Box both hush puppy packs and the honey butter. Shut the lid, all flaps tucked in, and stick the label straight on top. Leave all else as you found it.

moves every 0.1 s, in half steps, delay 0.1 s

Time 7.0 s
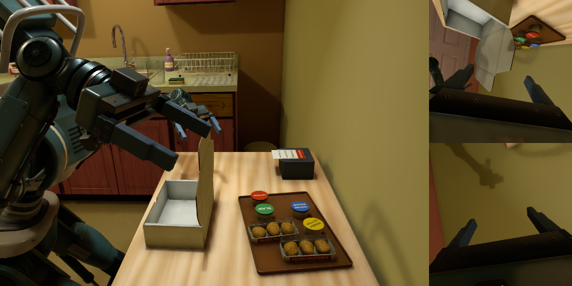C523 R493542343586545474525507596107e413574320 L486598493538536415592497540108e403603573

R504530543522472518460 L504500516520506489460
R504528543522472518467 L502502514520506489460
R504528543524474516500 L501502513520508486460
R503528541525476515500 L501502513520508486460
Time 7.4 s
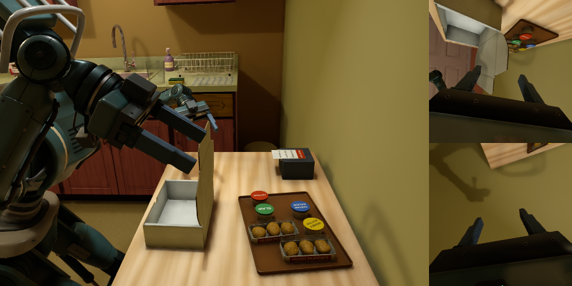C523 R494548351583556496508495600075e414574320 L487598496538544418593486535077e404601574

R506528541526476513500 L504502513519508488460
R506528541528476512500 L505502511517508486460
R507528540529478514500 L504502510517508486468
R507526540531478512500 L501502510519508485500
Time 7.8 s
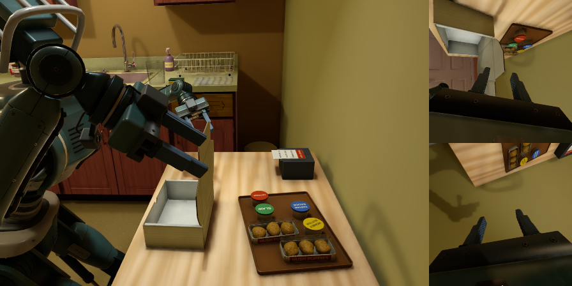C523 R495554361574563524492473596065e413576320 L488599499538552423592471525036e406598574

R509524538531480512500 L503502511519508485500
R509526538531482512500 L504500510517508486500
R510526537534484512500 L504502510517508486500
R509524536534484512500 L503502509517510486500
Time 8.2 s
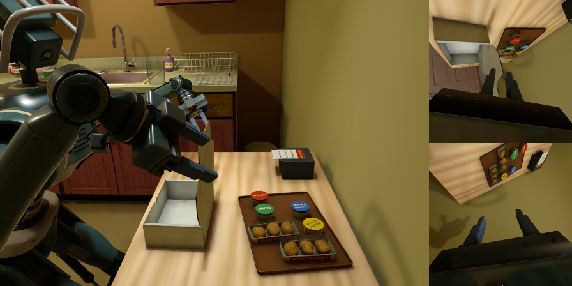C523 R497560369564560548483450585065e413579320 L488599501539557428590459515022e407597575

R509522536534486512500 L503502509516510485500
R512522536534488512500 L503502509516510485500
R513524534535490511500 L504502510516510485500
R515522533535490511500 L504500510517510486500
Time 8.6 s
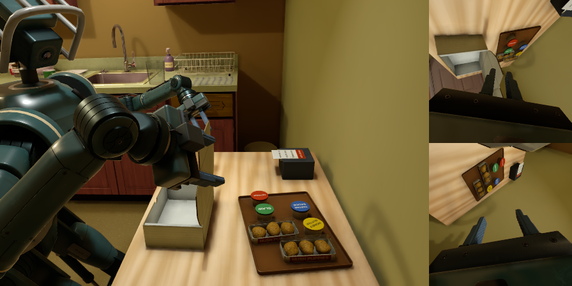C523 R499564376554553565481432571065e413580320 L489599503540561432586449505022e407596575

R515522533536490512500e497502500 L503502509517510486500
R516522532535492514500 L503502509516510485500
R515522530534494515500 L503502509516510485500
R518522530535496514500 L503500509516510485500
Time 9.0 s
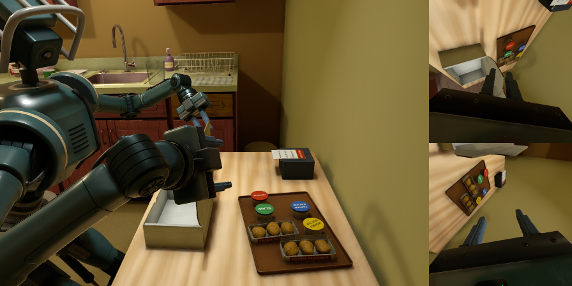C523 R502568383545538581485414549065e413581320 L490600505542565436580440492022e408595575

R519522529535498514500 L504500510516510488500
R520522527535498517500 L504502510516510488500
R520522527533500518500 L504502507516512485500
R522522526533502518500 L504502507516512485500
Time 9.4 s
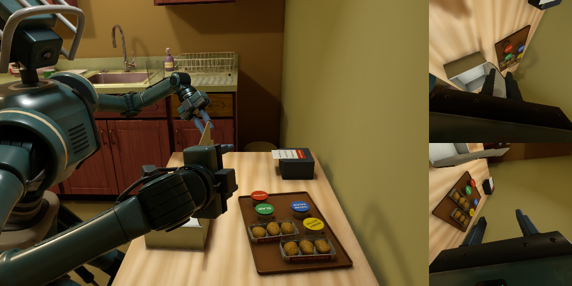C523 R507574389540520590497403523065e414581321 L490600507544568441571434477022e408593576

R522522526533502518500 L503500509517510486500
R523522525532502519500 L504500510516510488500
R525524523531504521500 L503500509516512488500
R526524522530506523500 L504500510516512485500
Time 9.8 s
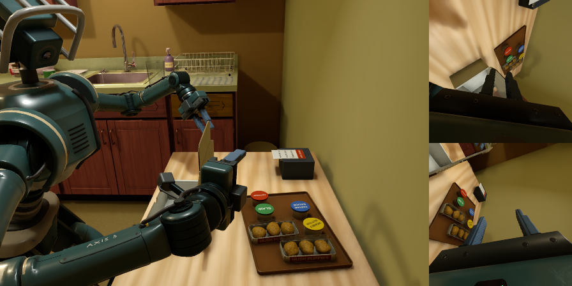C523 R511577394540506592509400502065e417581321 L491600508546570445563431465022e408593576

R526526522529506525500 L504500510516512485500
R526526522529508525500 L503500509516512488500
R529526522528510526500 L501500510516512488500
R529526519525510526500 L501500510516512488500
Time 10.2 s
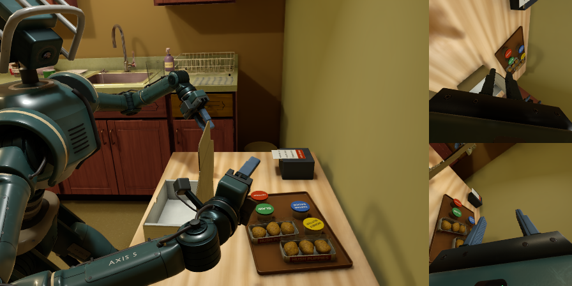C523 R517583399546492589528407477065e422592325 L492600511549571450551430450022e408592576

R529528519523510528500 L503502511516512488500
R531530518522512529500 L504502510517512486500
R531528518520514530500 L503500509517512486500
R529528516519514529500 L501498510516512488500
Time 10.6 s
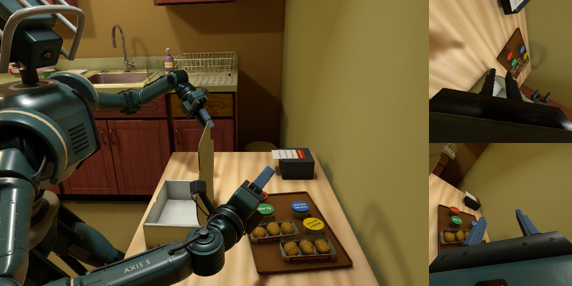C523 R524589403555489583544419460065e424597329 L492600513551572454539432438022e407591577

R529528516518516530500 L503500511516512488500
R531530515515516533500 L503500511516514488500
R529528514512516533500 L503500511516514488500
R529530514510518531500 L503498511516512488500
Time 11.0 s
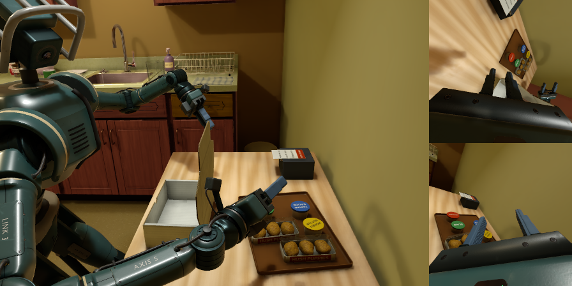C523 R530595407566494575556436447065e428597330 L493600515554573457527437427022e406590577

R529530514509518533500 L503498511516512488500
R528530512509518533500 L503498511516514488500
R527528511506520533500 L501500510514514489500
R525530512503520533500 L501498510516514491500
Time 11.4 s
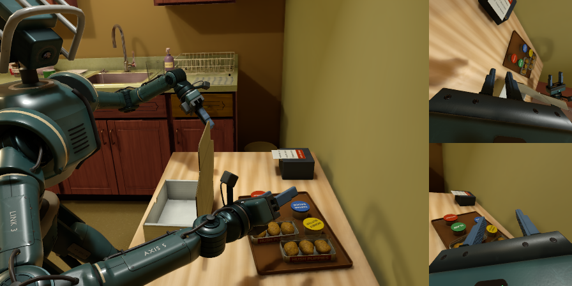C523 R536602410575507566561454435065e434591330 L493600517556573460514444418022e405589578

R524528508503520533500 L501498513516514491500
R522532506502520534500 L502498514516514488500
R521532505500522533500 L501498513516516488500
R520530506498522532500 L501498513516516491500
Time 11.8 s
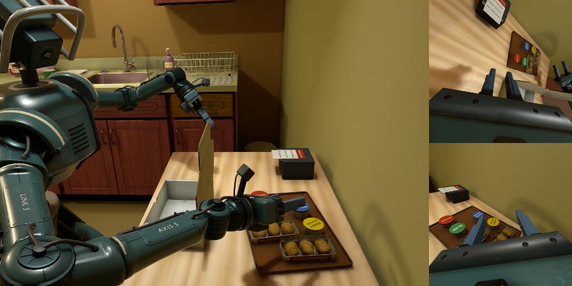C523 R540607411580522556560468427065e440582331 L494600520558573462502453412022e404588579

R517532506498522532500 L501498513516516491500
R517528506498522532500 L500498514516514491500
R514528506496522531500 L500498514514516489500
R514524503496522531500 L500496514514516489500
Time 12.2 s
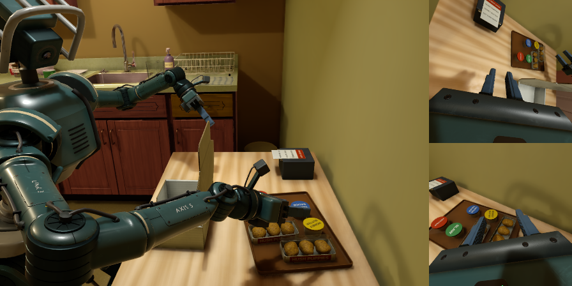C523 R544613412581541542553480418065e448574335 L494599522559573464489463408022e403587580

R513524502496522531500 L498498516514516492500
R510522502496522531500 L500496514514516492500
R507522502496524531500 L500496517514518492500
R507520502498524530500 L500496517514518492500
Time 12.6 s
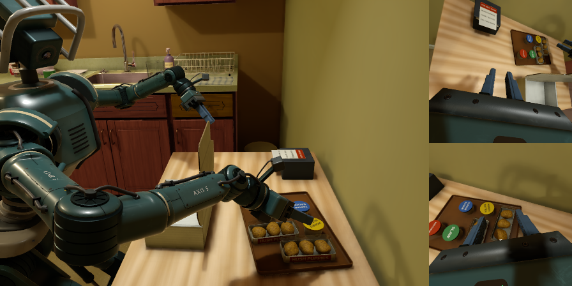C523 R547618412575560528543488410065e455570342 L493598525559573465475474407022e401586580

R506520500499524531500 L500496517514518492500
R504518499499524531500e531482539 L498494516513518490500e497498500
R501516499498524530500 L497494517512518492500e487488507
R499514499498524530500 L495496518513518493500
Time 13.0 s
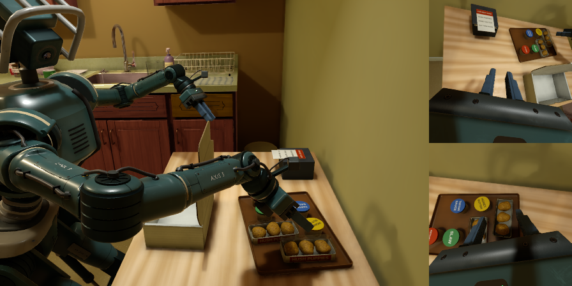C523 R548623412562577513526495404065e463566351 L493597529558572463460487409022e398585582

R497514500499524531500 L497496520513518493500
R497512500500524533500 L497496517511520495500
R496510498502522531500 L497496520511520495500
R494510497502520528500 L497494517510520493500
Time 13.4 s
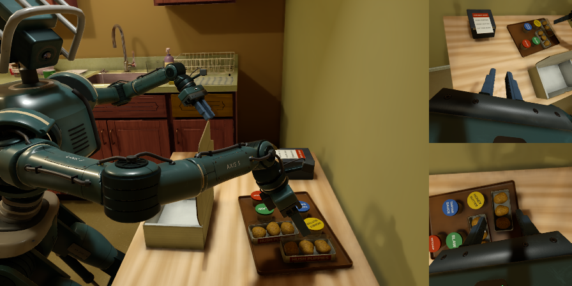C523 R547625412546589504512499401065e467565358 L492596533557573462448495414022e397583582

R494508497501514518500 L498496510
L498500504503504500500
hold
L500500500500500500500
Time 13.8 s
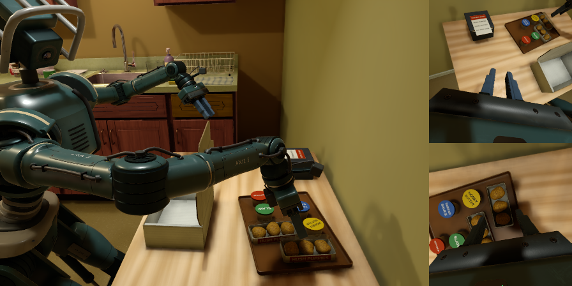C523 R546626412537593502504500400065e470565362 L492596535555573461442500418022e396583583

hold
R503506500500500500503
R516534502
R527564502500500500497
R527570499
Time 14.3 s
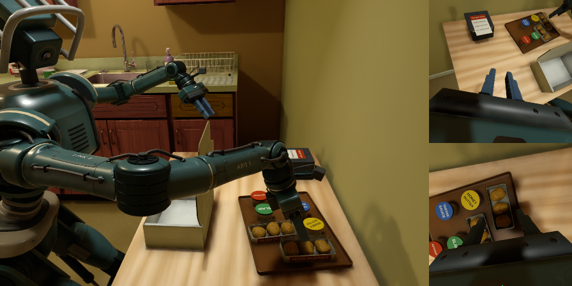C523 R549633412536593502504500400065e471569365 L492596535556573461442500418022e396583583

R521554499499500499497
R517540500
R514536500500500500497e505512520
R510524502
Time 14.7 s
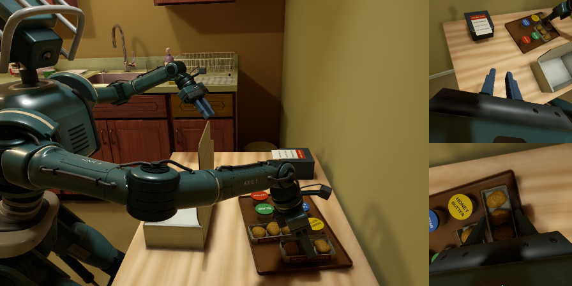C523 R553643412536593501504500400059e472574370 L492596535556573461442500418022e396582583

R506510500500500500497
hold
R500502500500500500497
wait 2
R500474500
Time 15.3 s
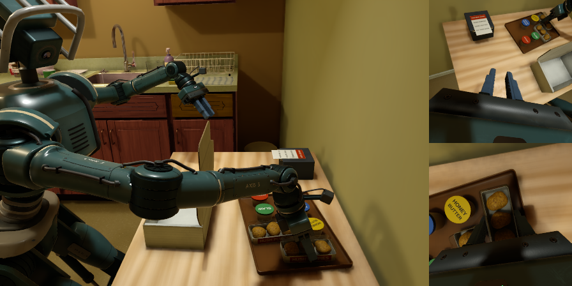C523 R554644412537593501504500400056e473574371 L492596535556573461442500418022e396582583

R499444501
R496412501
R489400503500502500500
R476394506
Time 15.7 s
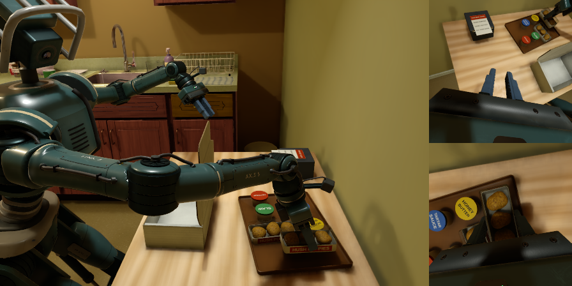C523 R553631412537593501504500400056e472567368 L492596535555573461442500418022e396582583

R459398512500502500500e487448471
R449402513e482446470
R443404513500502500500e482450473
R440406515500504500500e481454477
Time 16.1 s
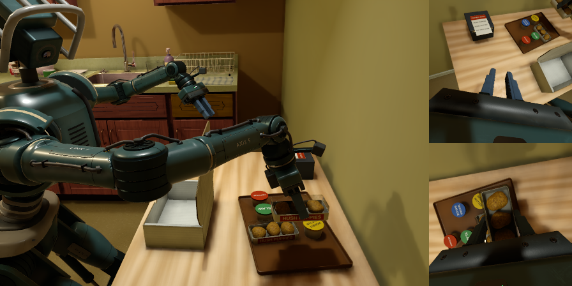C523 R546612414537593501502500400056e470559363 L492596535556573461442500418022e396582583

R440406515e481456480
R440408515e483456488
R440406515499502501500
R440404515
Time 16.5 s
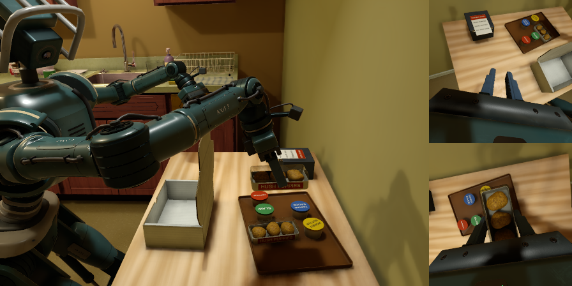C523 R532591417537593500501500400056e465548359 L492596535555573461442500418022e396583583

R440406515500502500500
R436414517501504501500
R430428519
R419450522500502500500e483466497
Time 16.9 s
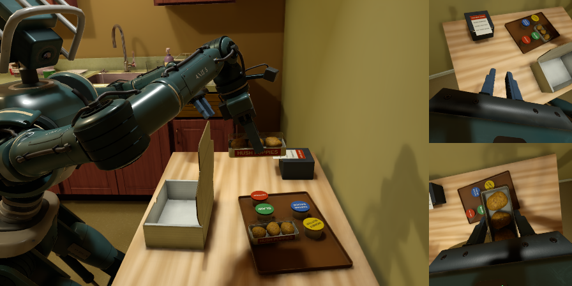C523 R518572421537593499498499400056e462540358 L492596535556573461442500418022e396583583

R407472524500502500500e482472492
R399488524e485480492
R393496527500502500500e489482497
R392500528500504500500e490480501
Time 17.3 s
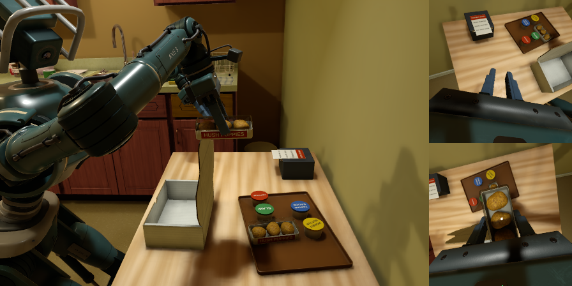C523 R499566425537593498497499400056e458535357 L492596535555573461442500418022e396582583

R392502528e491476508
R395504528500502503500e494474514
R402510527e497474520
R423532523501502501500
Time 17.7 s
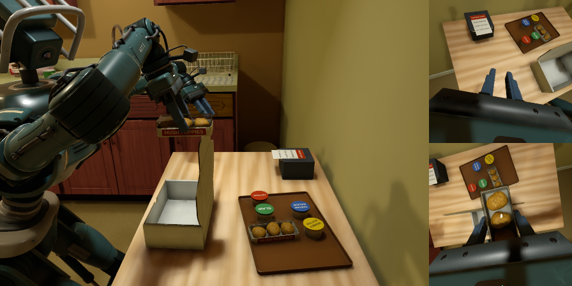C523 R479567430537593497495499400056e457531358 L492596535555573461442500418022e396583583

R449558516501502501500
R477586511500502503500
R496604507499502501500
R503610506500502500500
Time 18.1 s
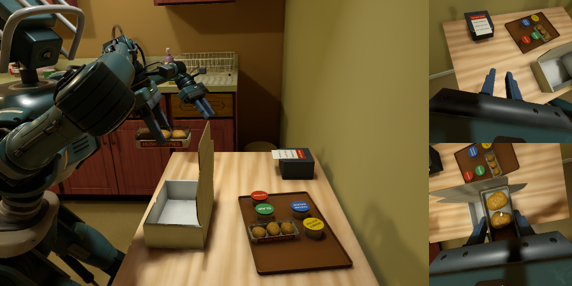C523 R467578434537593497494499400056e459531361 L492596535556573461442500418022e396582583

R503610503501502501500e525542509
R503610503501502501500
R506610503500502500500
R504610504500502500500
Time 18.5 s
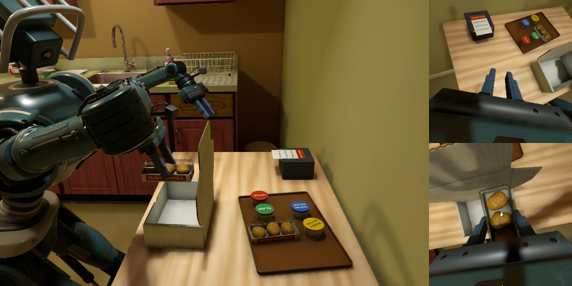C523 R468601434536593496492499400056e465541364 L492596535556573461442500418022e396582583

R503602503500502500500
R501564501
R500524500
Re499492501
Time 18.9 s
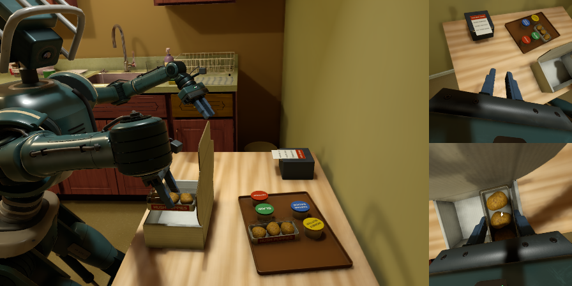C523 R469621435536593495490499400056e470552368 L492596535555573461442500418022e396582583

R500498500
hold
R503500500
R513516499501502499500
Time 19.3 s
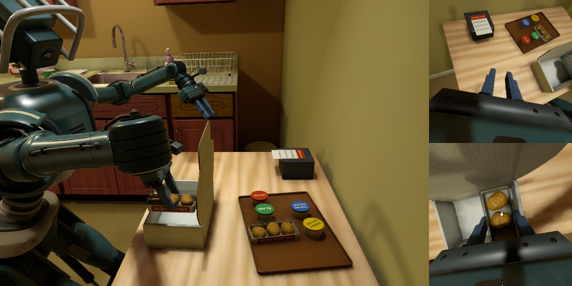C523 R469621435536593495491499400056e470551368 L492596535556573461442500418022e396583583

R521536499
R517556500
R508568500
R500568500
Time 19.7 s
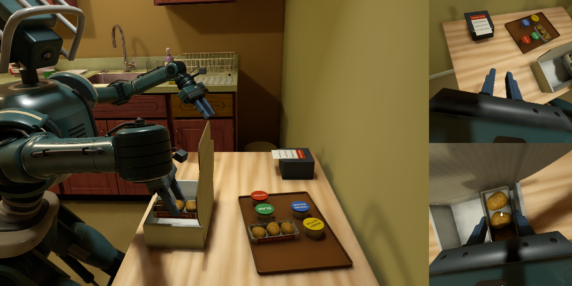C523 R472630435537593496490499401056e471558368 L492596535556573461442500418022e396583583

R500562500
R500550500e505528511
R500538500e504518510
R499522501
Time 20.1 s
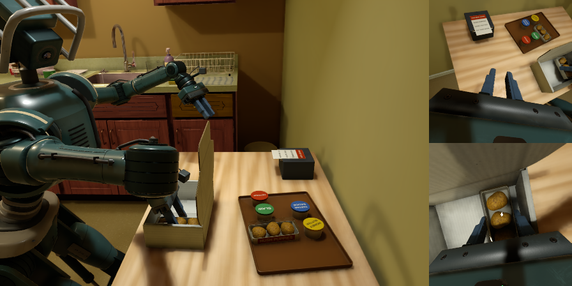C523 R472642435537593496490499401056e473564370 L492596535556573461442500418022e396582583

hold
hold
hold
R499502499500500500507
hold
